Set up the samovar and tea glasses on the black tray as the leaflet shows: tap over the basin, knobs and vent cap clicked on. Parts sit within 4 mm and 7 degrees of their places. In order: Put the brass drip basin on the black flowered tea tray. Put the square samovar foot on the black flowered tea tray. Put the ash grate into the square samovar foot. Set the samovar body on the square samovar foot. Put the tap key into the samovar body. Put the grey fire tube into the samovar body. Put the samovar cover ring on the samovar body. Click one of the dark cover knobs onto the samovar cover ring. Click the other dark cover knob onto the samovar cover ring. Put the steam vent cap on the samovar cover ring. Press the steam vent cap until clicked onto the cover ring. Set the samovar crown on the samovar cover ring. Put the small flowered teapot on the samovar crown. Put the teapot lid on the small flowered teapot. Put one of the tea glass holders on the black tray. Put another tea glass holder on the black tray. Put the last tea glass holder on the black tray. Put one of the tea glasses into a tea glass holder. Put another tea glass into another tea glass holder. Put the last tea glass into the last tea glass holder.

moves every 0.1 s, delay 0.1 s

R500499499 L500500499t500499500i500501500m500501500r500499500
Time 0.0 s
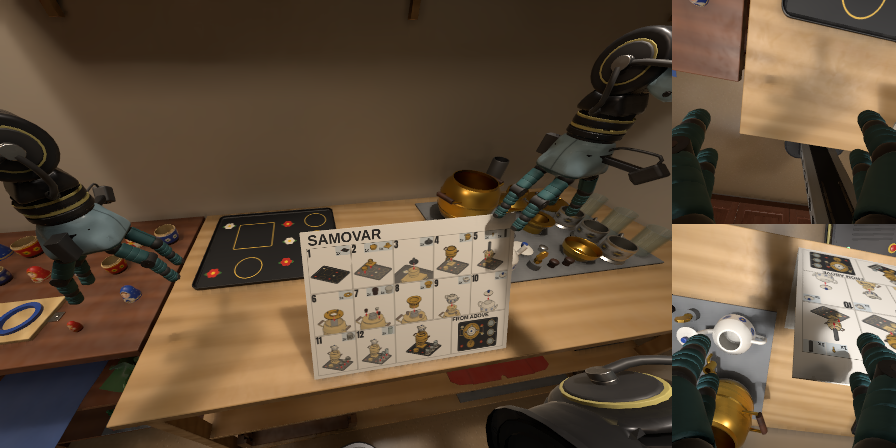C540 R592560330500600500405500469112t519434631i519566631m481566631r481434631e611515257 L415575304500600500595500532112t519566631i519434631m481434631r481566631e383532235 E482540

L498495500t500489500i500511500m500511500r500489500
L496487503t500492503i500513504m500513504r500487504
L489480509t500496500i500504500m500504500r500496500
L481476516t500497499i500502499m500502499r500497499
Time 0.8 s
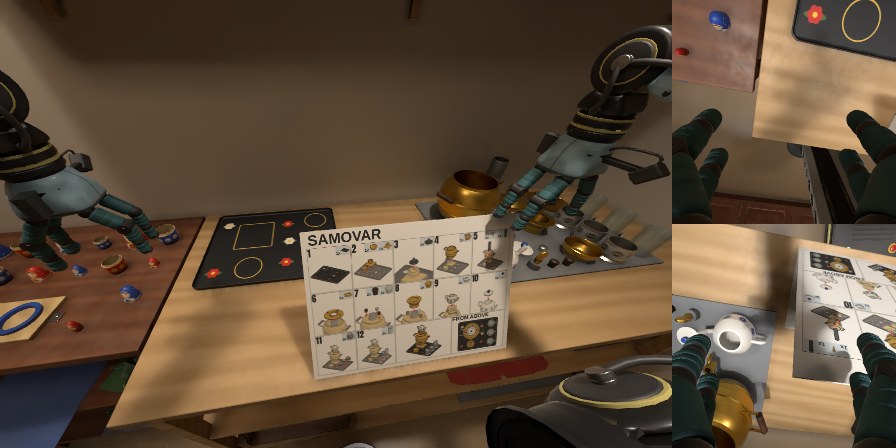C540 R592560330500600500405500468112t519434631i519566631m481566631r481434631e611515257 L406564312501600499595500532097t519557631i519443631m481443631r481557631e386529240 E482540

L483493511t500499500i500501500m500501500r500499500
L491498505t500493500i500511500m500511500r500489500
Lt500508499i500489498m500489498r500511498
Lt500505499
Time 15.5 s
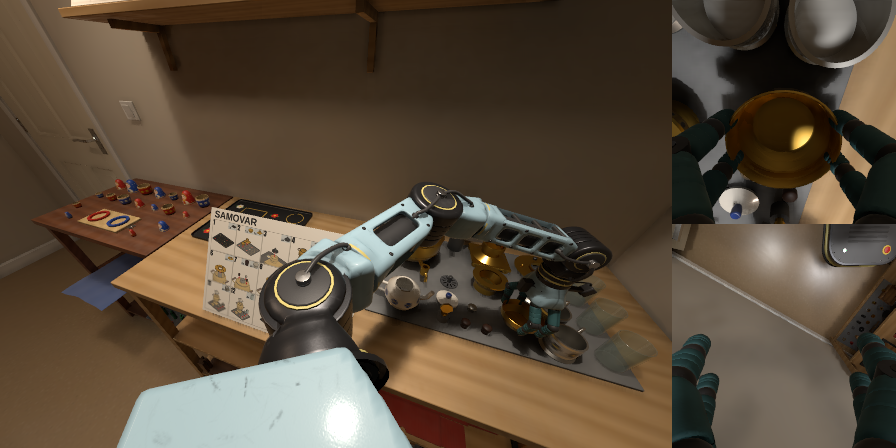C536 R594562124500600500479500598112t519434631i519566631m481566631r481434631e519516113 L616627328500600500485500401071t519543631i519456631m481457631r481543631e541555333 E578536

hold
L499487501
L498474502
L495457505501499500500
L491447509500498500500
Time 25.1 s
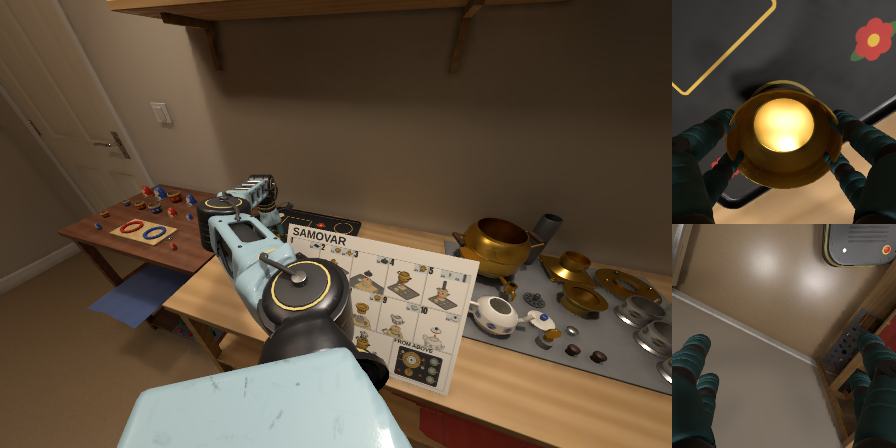C536 R595561124500600500479500598112t519434631i519566631m481566631r481434631e520516112 L442633410502600501553500415071t519543631i519456631m481457631r481543631e448562335 E578536

Li503525497m503523497r503476497
Li503525497m503523497r503476497
L500500500501500499500i503525497m503523497r503476497
L501503500502500498500i503525497m503523497r503476497
L501506500502500498500i503525497m503523497r503476497
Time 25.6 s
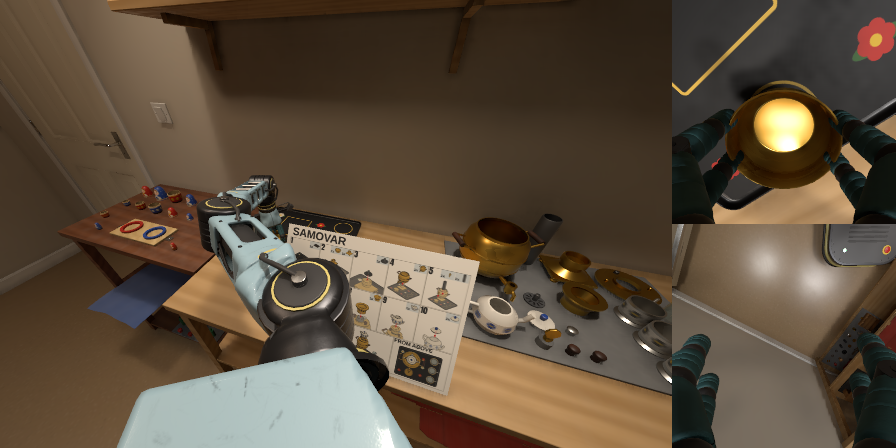C536 R595561124500600500479500598112t519434631i519566631m481566631r481434631e520516112 L442634410501600501553500415071t519543631i519456631m481457631r481543631e448562335 E578536

L501509499i503525497m503523497r503476497
L500508499i503525497m503523497r503476497
Li503525497m503523497r503476497
Li503525497m503523497r503476497
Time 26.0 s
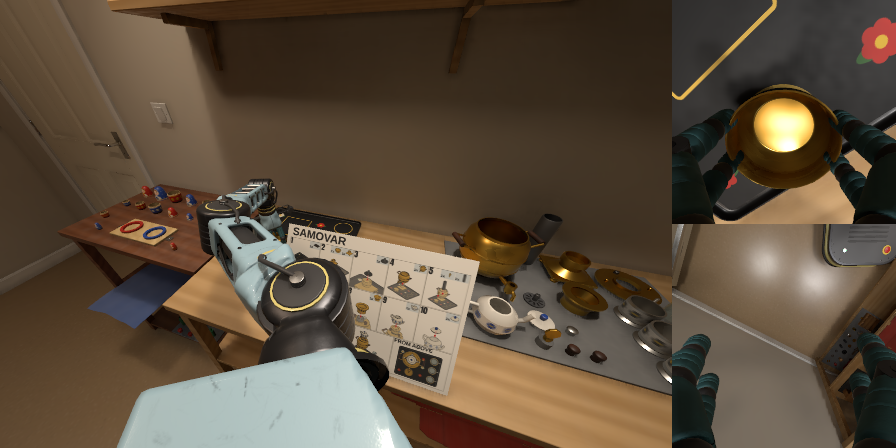C536 R595561124500600500479500598112t519434631i519566631m481566631r481434631e520516112 L443637410503600503553501415071t519543631i519456631m481457631r481543631e447564334 E578536

Li503525497m503523497r503477497
Li503525497m503523497r503477497
Li503525497m503523497r503477497
Lt499488500i502519499m502517499r502482499
Lt500496500i501506500m501506500r501494500
Lt500501500i500499500m500499500r500501500
Lt500503500i500497500m500497500r500503500
Lt500505500i500496500m500495500r500505500
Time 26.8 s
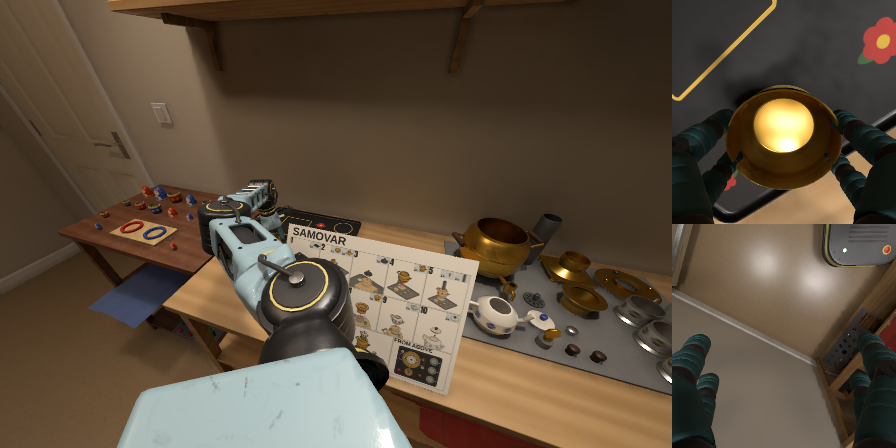C536 R595561124500600500479500598112t519434631i519566631m481566631r481434631e520516113 L443637410503600503553501415073t519544631i519454631m481456631r481544631e448564335 E578536

Lt500512500i500488500m500488500r500512500
Lt500510500m500490500r500510500
Lt500506500i500495500m500493500r500507500
Lm500498500
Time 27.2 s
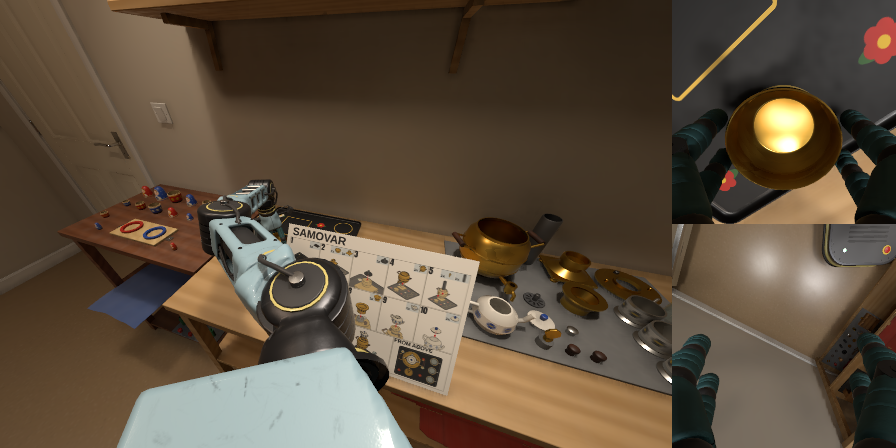C536 R595561124500600500479500598112t519434631i519566631m481566631r481434631e520516112 L443637410503600503553501415093t519554631i519445632m481447631r481553631e448564335 E578536

hold
L500498500
L500489500
L501478500500499499500
L507466500501494499500
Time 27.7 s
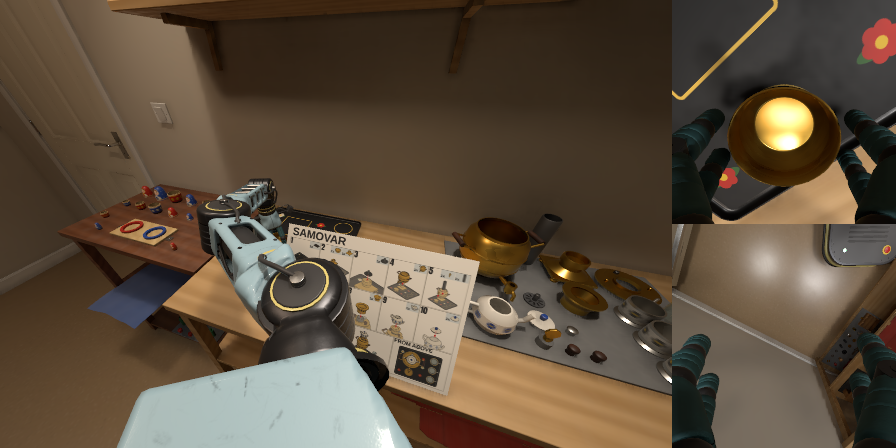C536 R595561124500600500479500598112t519434631i519566631m481566631r481434631e520516112 L443635410503600503553501415094t519555631i519445631m481445631r481555631e447563334 E578536

L514458501502489498500e491483494
L524453503502486497500e493482495
L531450505502484497500e498482498
L535449506502485497500e500482500
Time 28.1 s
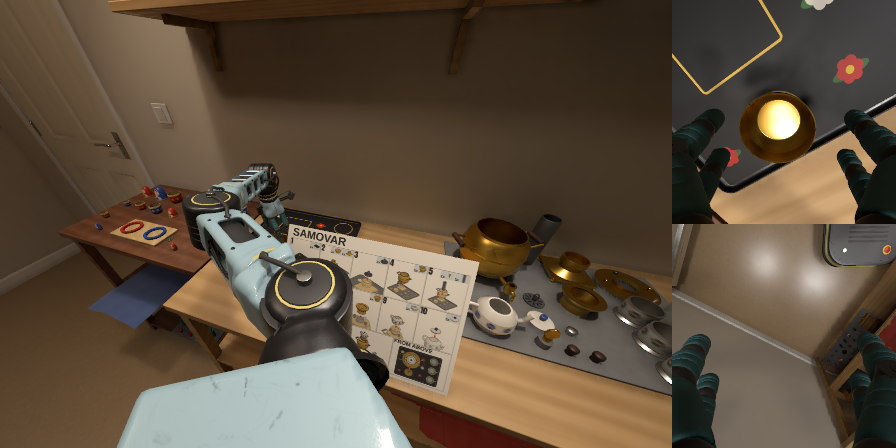C536 R595562124500600500479500598112t519434631i519566631m481566631r481434631e520516113 L448621411505600505563501422094t519555631i519445631m481445631r481555631e445558333 E578536

L537449507502487498500t499494500i500504500m500505500r500496500e504482503
L537449508502488498500e508482507
L537449509501489498500r500496500e513483510
L537449510501489498500t500496500i500504500m500505500r500495500e516485512
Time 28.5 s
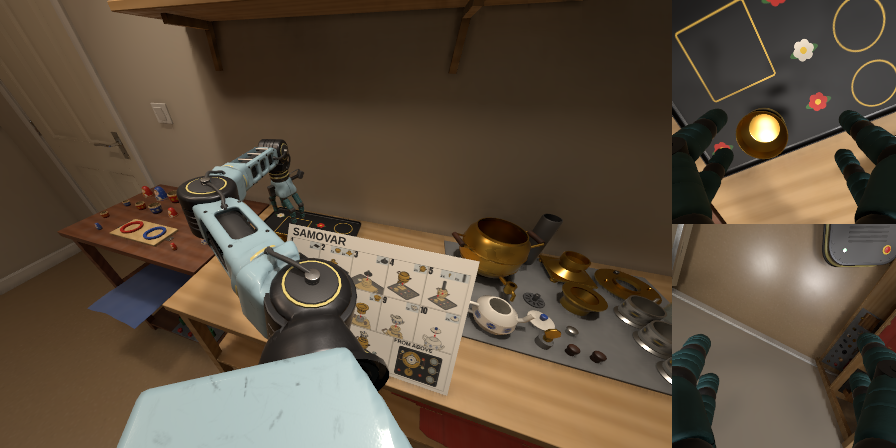C536 R595562124500600500479500598112t519434631i519566631m481566631r481434631e520516112 L460603414506599509575501434086t518550631i519448631m481448631r481552631e446551333 E578536

L537449510502490498500i500504500m500504500
L537450510502490498500i500504500r500496500
L536452510502489498500t500497500m500503500r500497500
L534459509502488498500t500492500i500509500m500510500r500490500
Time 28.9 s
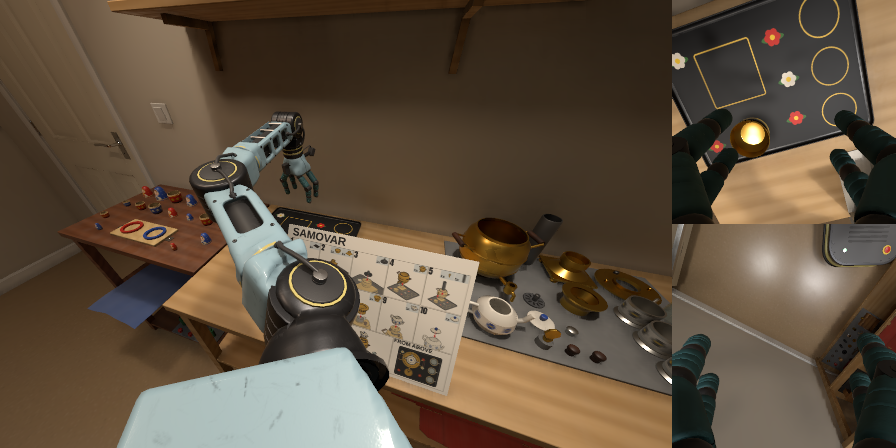C536 R595562124500600500479500598112t519434631i519566631m481566631r481434631e520517112 L472586418507599512582501443080t518547631i519452631m481452631r481548631e451546337 E578536

L529468508502489498500t500499500i500501500m500501500r500499500
L519481505502492499500t500502500
hold
hold
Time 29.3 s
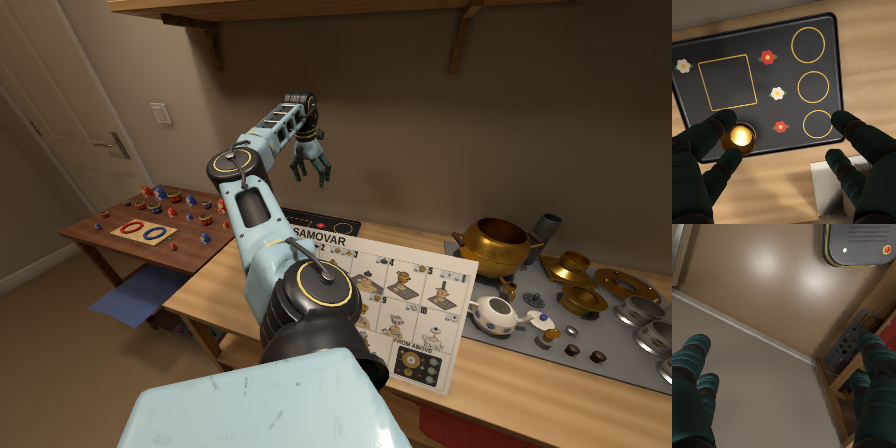C536 R595562124500600500479500598112t519434631i519566631m481566631r481434631e520517112 L481576420507599514588501453075t518545631i519454631m481455631r481545631e458542341 E578536

hold
L500499499
hold
B504499496
B515494483
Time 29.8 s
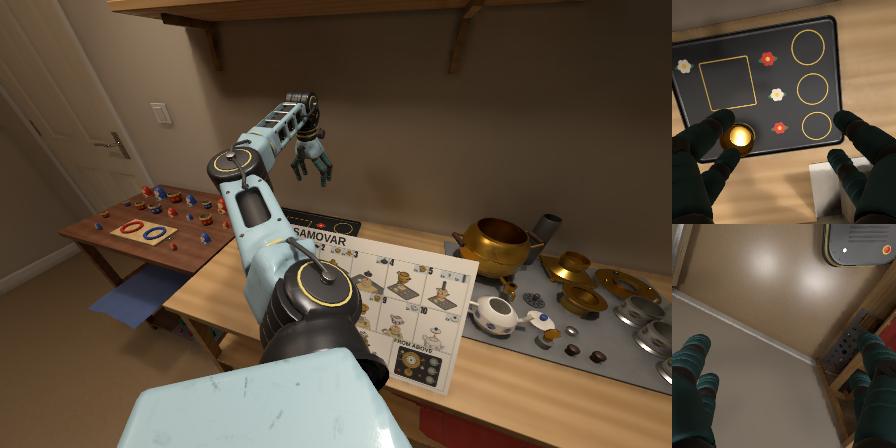C536 R595562124500600500479500598112t519434631i519566631m481566631r481434631e520517112 L482576421507599515589501454077t518547631i519453631m481454631r481546631e458542342 E578536

B529488466
B541483452
L508498498500500501500 B548480445
B549480444
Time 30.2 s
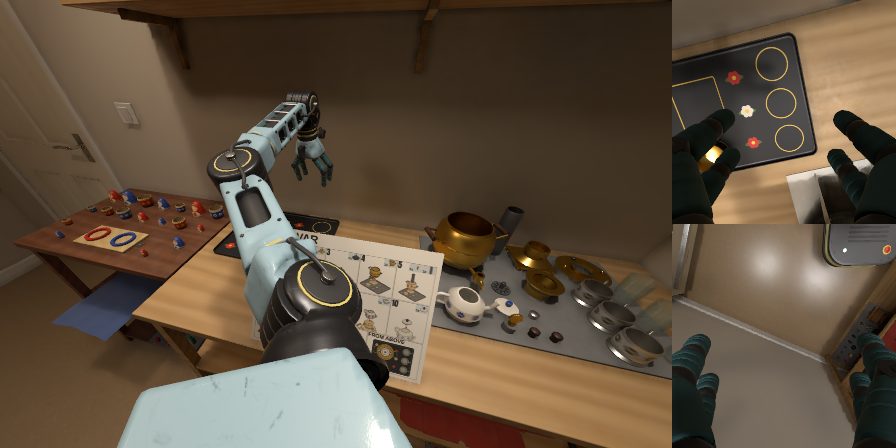C536 R596561123500600500479500598112t519434631i519566631m481566631r481434631e523517112 L483576420508599515589500454077t518547631i519453631m481454631r481546631e460542341 E578536

B544482449
L495499499 B533486460
B519492477
B509498489
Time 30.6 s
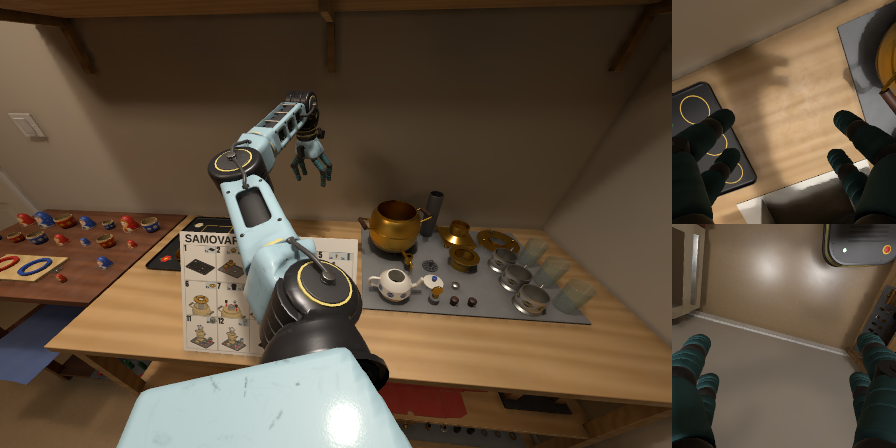C536 R594562124499600500479500598112t519434631i519566631m481566631r481434631e517516112 L481576421507599514589501454077t518547631i519453631m481454631r481546631e456542342 E578536

B512502487
B525503473
B539504459
B549504450
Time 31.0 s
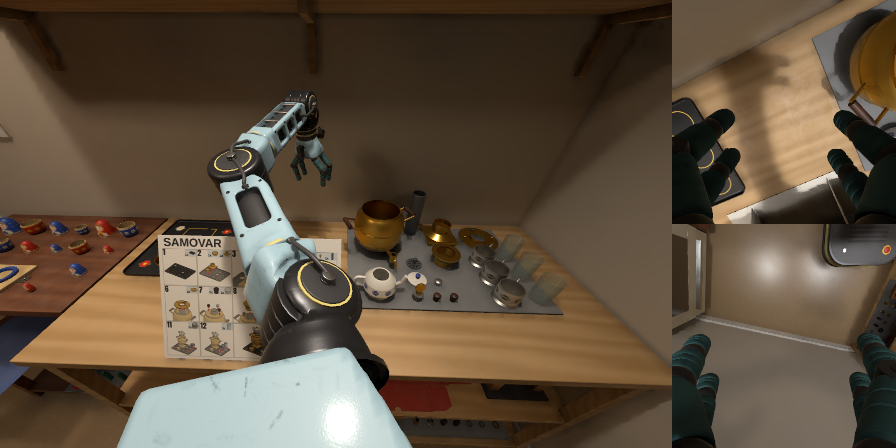C536 R595561124501600500479500598112t519434631i519566631m481566631r481434631e524517113 L483576421508599515589499454077t518547631i519453631m481454631r481546631e462542342 E578536

B552504447
B550504449
B543504456
B531503467
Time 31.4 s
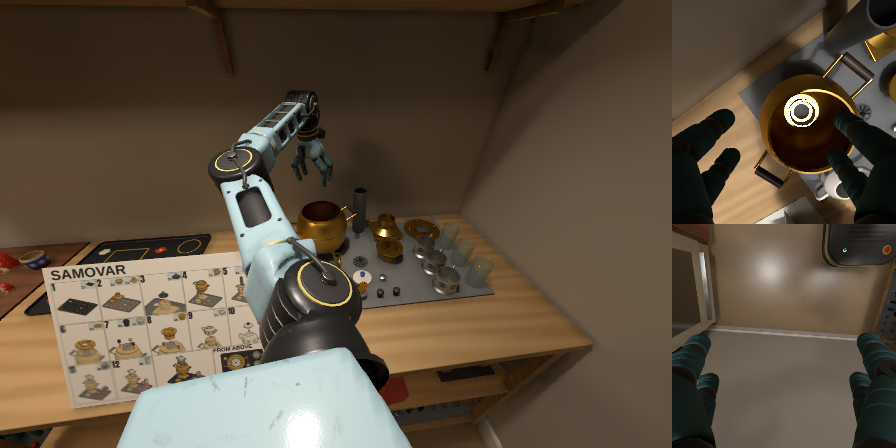C536 R595562124499600500479500598112t519434631i519566631m481566631r481434631e519516112 L482576420507599514589501454077t518547631i519453631m481454631r481546631e461542342 E578536

B517501481
hold
hold
hold
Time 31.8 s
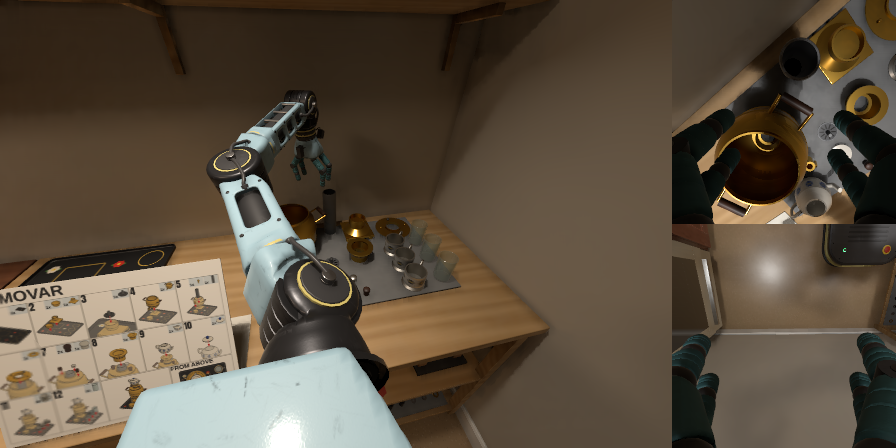C536 R594562124500600500479500598112t519434631i519566631m481566631r481434631e518517112 L481576420507599514589501454077t518547631i519453631m481454631r481546631e457542341 E578536

hold
hold
hold
hold
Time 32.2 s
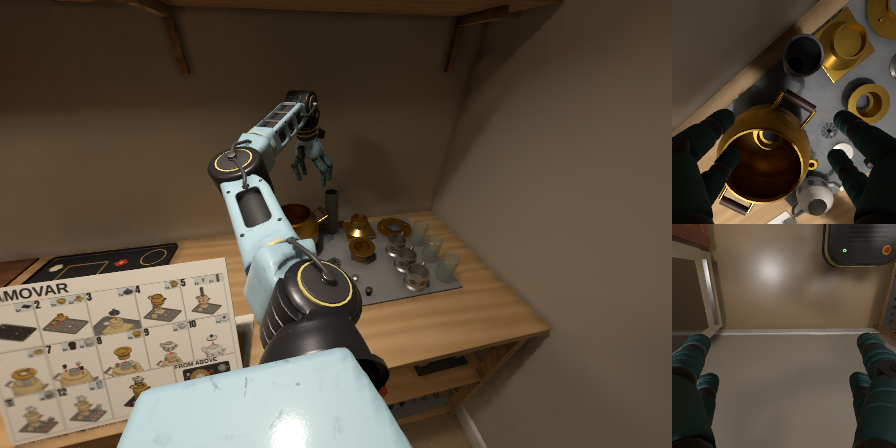C536 R595562124500600500479500598112t519434631i519566631m481566631r481434631e520517112 L482576421507599514589500454077t518547631i519453631m481454631r481546631e458542342 E578536

hold
R499500499 L499500499
R500505499e500505500 L500505499e500505500
R500514499e500513500 L500513499e500513500
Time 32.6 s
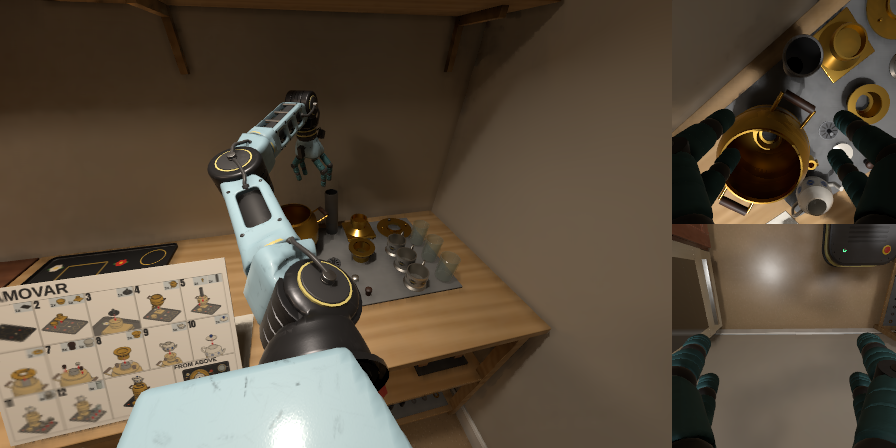C536 R595562124500600500479500598112t519434631i519566631m481566631r481434631e520517112 L482576421507599515589500454077t518547631i519453631m481454631r481546631e459542342 E578536

R500523499e500522500 L500521499e500521500
R499528499e500527500 L499526499e500527500
R499528499e500528500 L499527499e500528500
R500523499e500525500 L500523499e501525500
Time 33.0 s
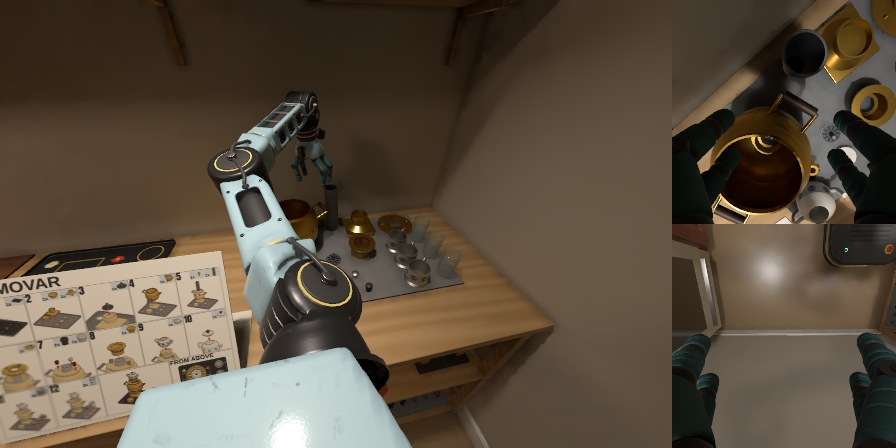C536 R595562124500600500479500598112t519434631i519566631m481566631r481434631e520517112 L482576421507599515589500454077t518547631i519453631m481454631r481546631e458542342 E578536

R500514499 L500514499e501515501
Le500509500
hold
hold
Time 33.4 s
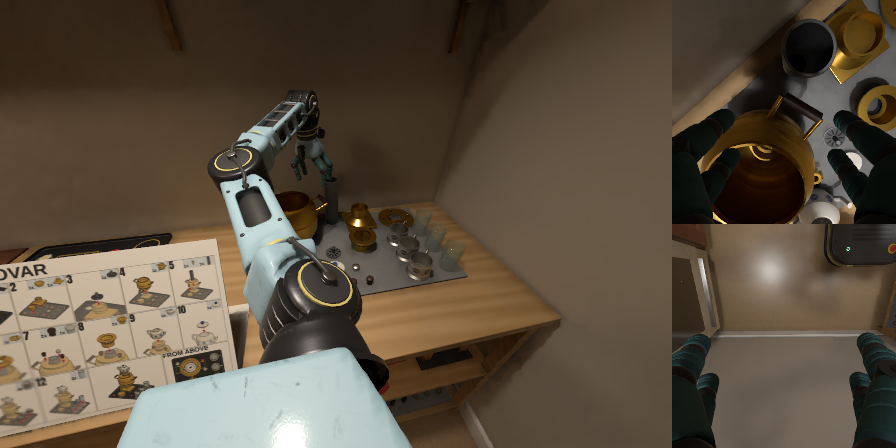C536 R595561124500600500479500598112t519434631i519566631m481566631r481434631e520517112 L482576421507599514589500454077t518547631i519453631m481454631r481546631e458542342 E578536

hold
L507495500501496500500
L517491501502492499500
L532492503502488499500
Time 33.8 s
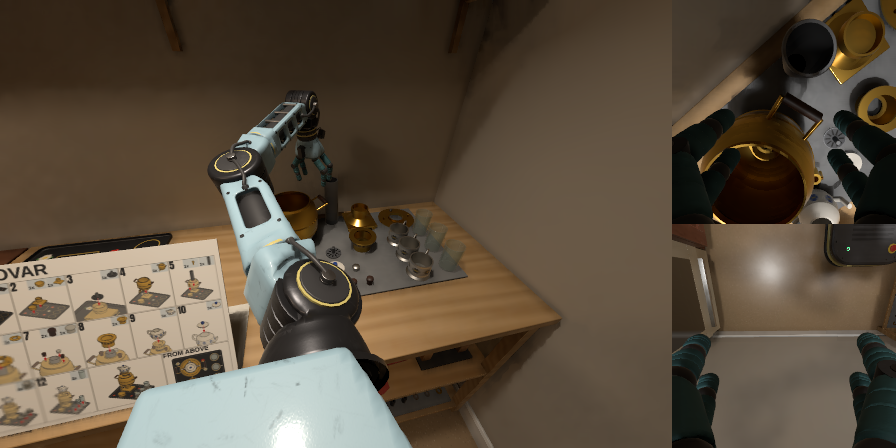C536 R595562124500600500479500598112t519434631i519566631m481566631r481434631e520517112 L482576421507599515589501455077t518547631i519453631m481454631r481546631e459543342 E578536

L544497504503485499500
L554503506503483498500
L559507508504483498500
L558514510504483498500
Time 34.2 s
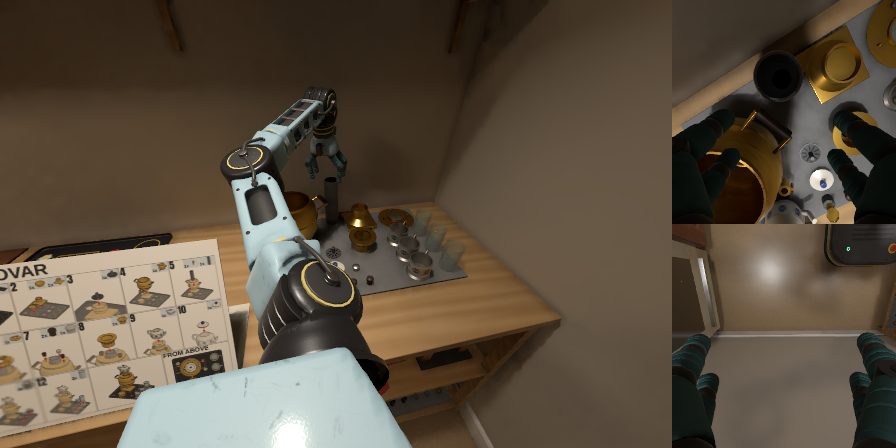C536 R595562124500600500479500598112t519434631i519566631m481566631r481434631e520517112 L496574422505598519595501470077t518547631i519453631m481454631r481546631e464542345 E578536

L555522512504483499500
L547533515504484499500
L539542517504485499500
L529547516504487499500
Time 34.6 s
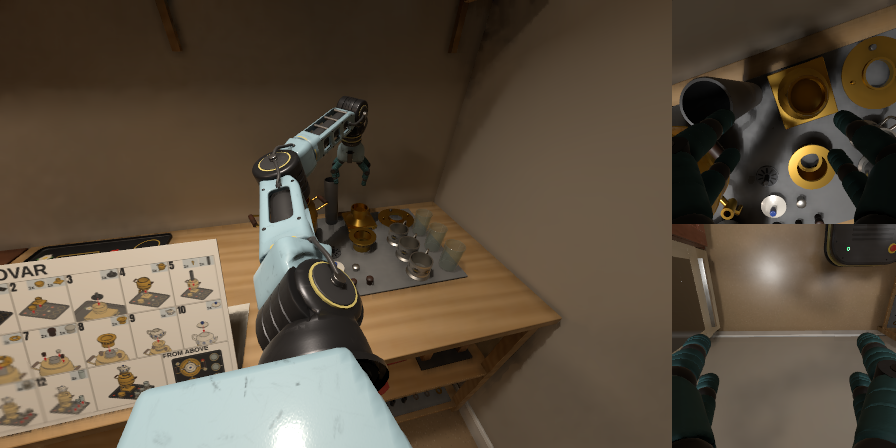C536 R595562124500600500479500598112t519434631i519566631m481566631r481434631e520517112 L514581427502597523599500490077t518547631i519453631m481454631r481546631e476547350 E578536

L520547513504489500500
L510541507503493500500
L504533503
L499520501
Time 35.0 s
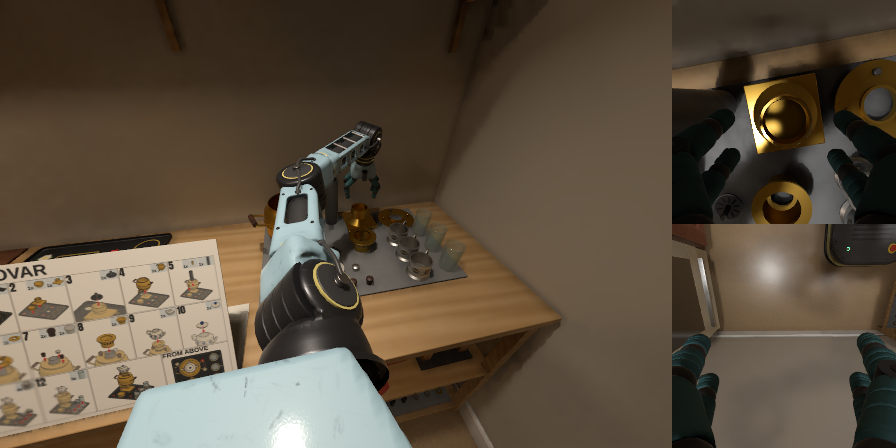C536 R595562124500600500479500598112t519434631i519566631m481566631r481434631e520517112 L523597431499596527600500504077t518547631i519453631m481454631r481546631e483553352 E578536

hold
L499502499
hold
hold
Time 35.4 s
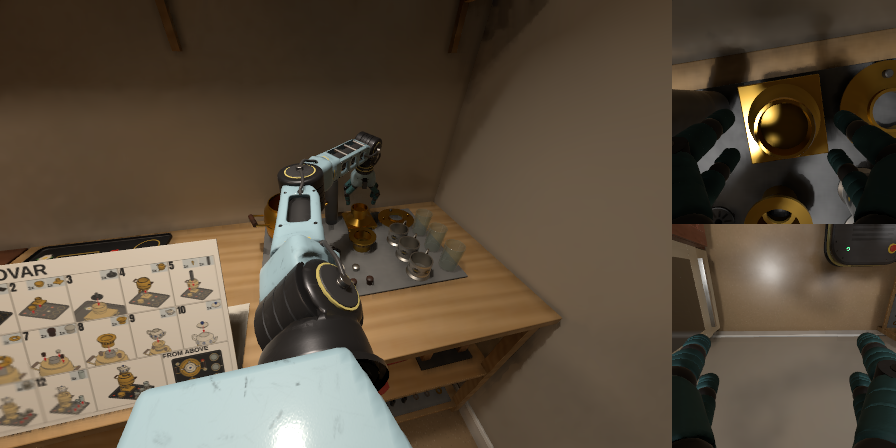C536 R595562124500600500479500598112t519434631i519566631m481566631r481434631e520517112 L523602432499596527600500504077t518547631i519453631m481454631r481546631e483553352 E578536

hold
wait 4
L499506499
L499513499
L499521499500501500500
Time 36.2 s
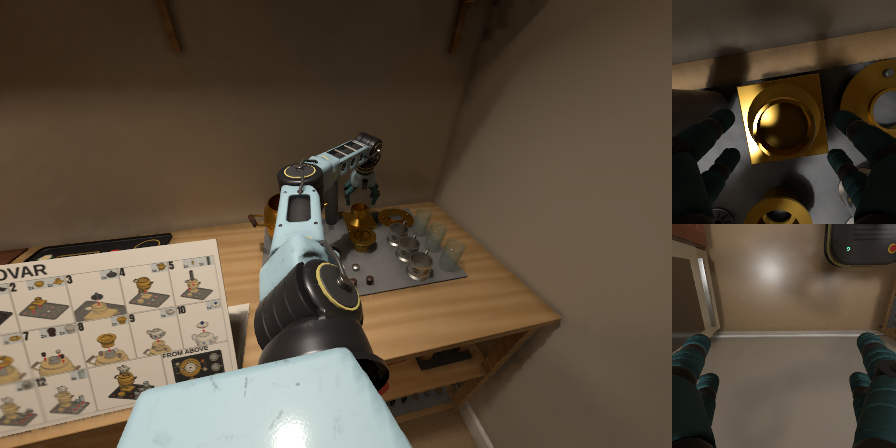C536 R595562124500600500479500598112t519434631i519566631m481566631r481434631e520517112 L523604432499596528600500504077t518547631i519453631m481454631r481546631e483553352 E578536

L499524499
L500522499
L499518499
L499511499
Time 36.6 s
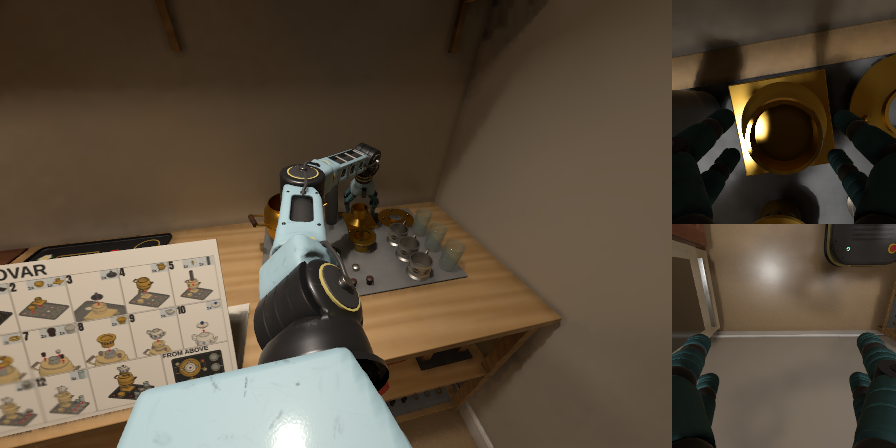C536 R595562124500600500479500598112t519434631i519566631m481566631r481434631e520517112 L523612432499596527600500503077t518547631i519453631m481454631r481546631e483554352 E578536

hold
hold
Lt500494500i500505500m500506500r500494500
Lt500488500i500511500m500512500r500488500
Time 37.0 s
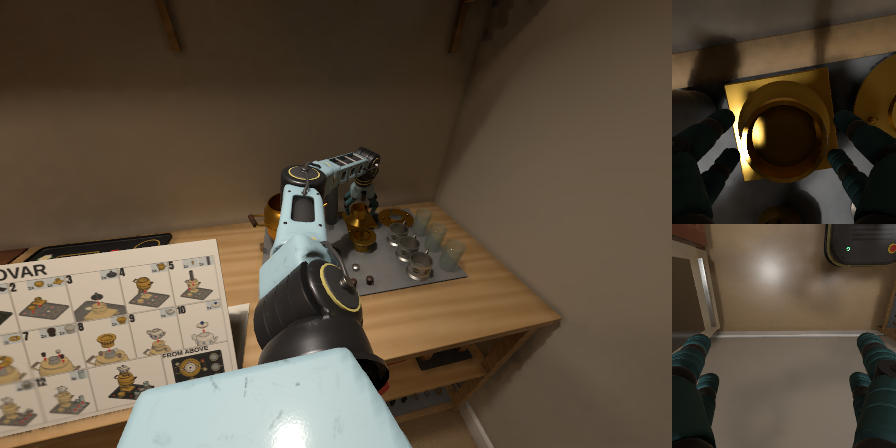C536 R595562124500600500479500598112t519434631i519566631m481566631r481434631e520517112 L523614432499596527600500503077t518547631i519453631m481454631r481546631e483554352 E578536

Lt500488500
Lt500488500i500511500m500512500r500488500
Lt500499500i500511500m500506500r500490500
Lt500495499i500507499m500509499r500492499
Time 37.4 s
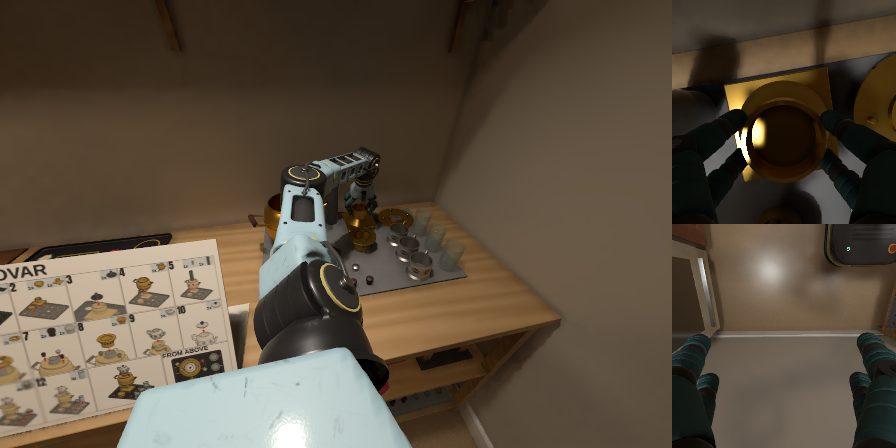C536 R595562124500600500479500598112t519434631i519566631m481566631r481434631e520517112 L523614432499596527600500503056t518535631i519464632m481464631r481536631e483554352 E578536

L499499499t500488498i500516497m500519497r500483497
Lt500482496i500524494m500526493r500475493
L499498499m500525494r500475494
L499491499r500476494
L499482499t500484497
L499474499
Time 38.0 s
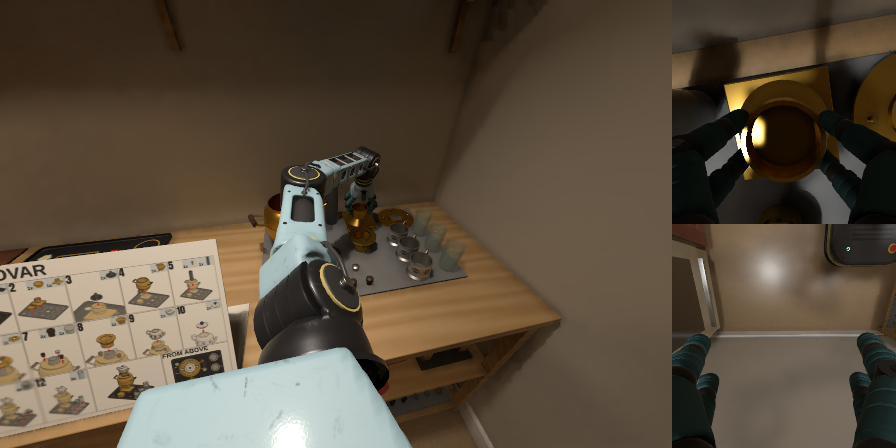C536 R595562124500600500479500598112t519434631i519566631m481566631r481434631e520516112 L523613431499596527600500503053t519534630i519465631m481466631r481534631e483554352 E578536

L499472498
L500477498
hold
hold
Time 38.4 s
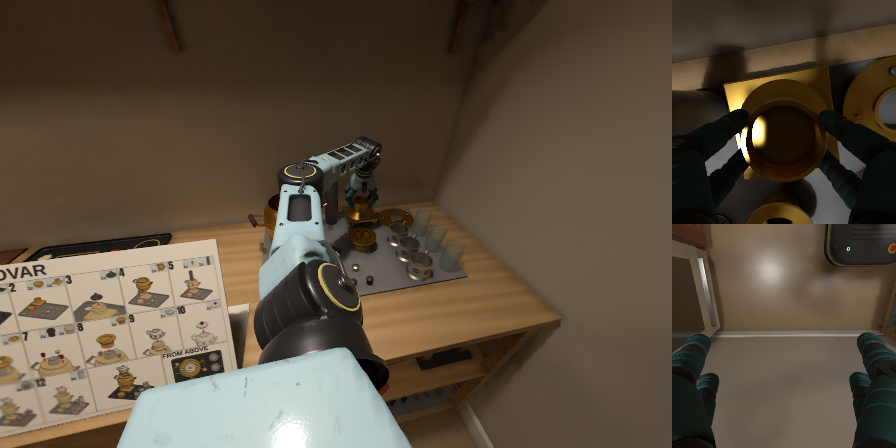C536 R595562123500600500479500598112t519434631i519566631m481566631r481434631e520517112 L523605432499596527600500503053t519534630i519465631m481466631r481534631e482553352 E578536

hold
L499497498
hold
hold
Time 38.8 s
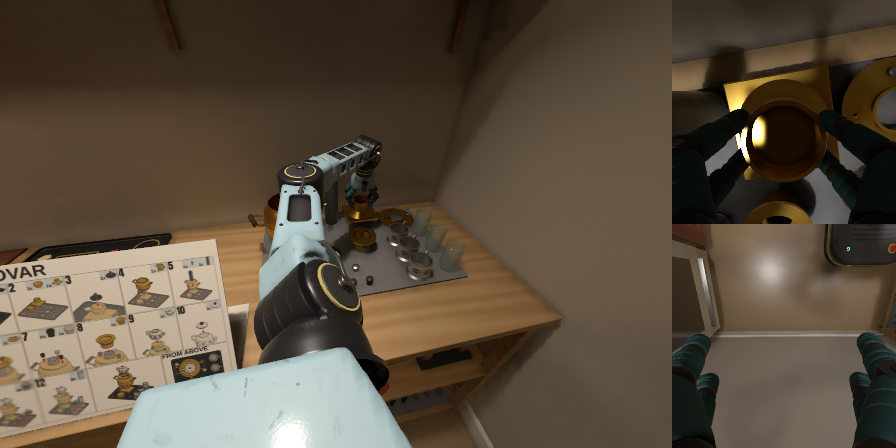C536 R595562123500600500479500598112t519434631i519566631m481566631r481434631e520517112 L523605431499596527600500503053t519534630i519465631m481466631r481534631e482553352 E578536

L499485498
L499473498
L498456498
L498445497
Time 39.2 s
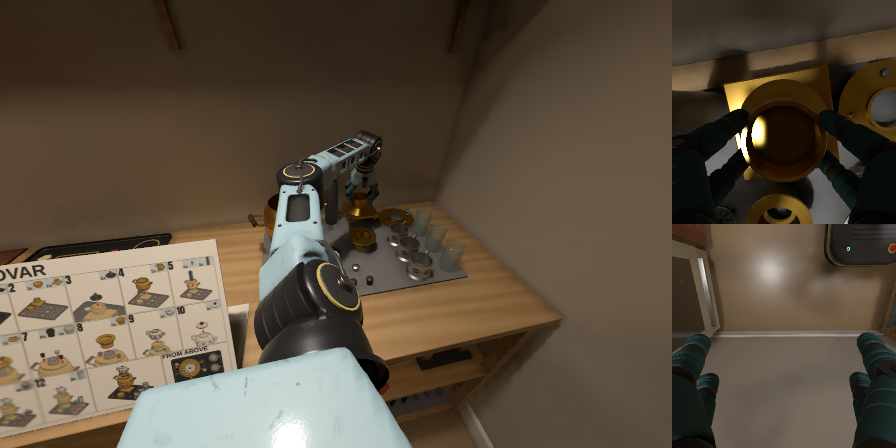C536 R595562123500600500479500598112t519434631i519566631m481566631r481434631e520517112 L523602431499596527600500503053t519534630i519465631m481466631r481534631e482552351 E578536

L495437496
L492434494
L486435491
L479437487500500500500
